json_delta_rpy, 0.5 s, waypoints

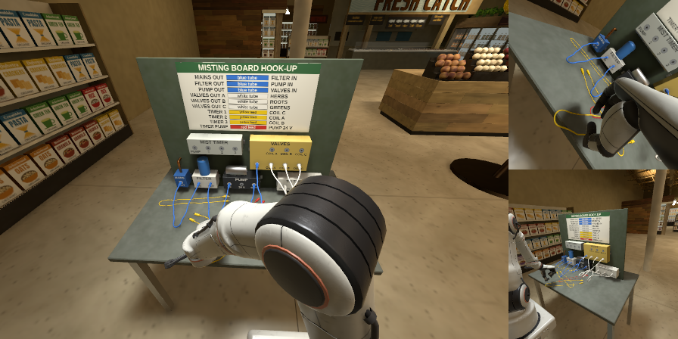R 452 352 860, 10 -12 -99, 94 34 5, 10, tips 24 44 154, 25 90 157, 9 61 105, -14 57 94, -30 55 84. Base. Camera 28 162 1584, 81 3 -59, 4 -100 0

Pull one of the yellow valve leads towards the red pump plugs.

{"arm": {"position": {"x": -9.5, "y": 43.8, "z": -36.2}, "rotation": {"roll": -0.9, "pitch": 3.1, "yaw": 10.3}, "index": {"index_x": 0.0, "index_y": -0.5, "index_z": -0.2}, "middle": {"middle_x": 0.0, "middle_y": 0.2, "middle_z": 0.3}, "ring": {"ring_x": -0.1, "ring_y": -0.2, "ring_z": -0.7}, "little": {"little_x": 0.6, "little_y": 0.5, "little_z": -0.3}}, "base": {"forward": 0.0, "left": -0.1, "turn_left": 0.0}}
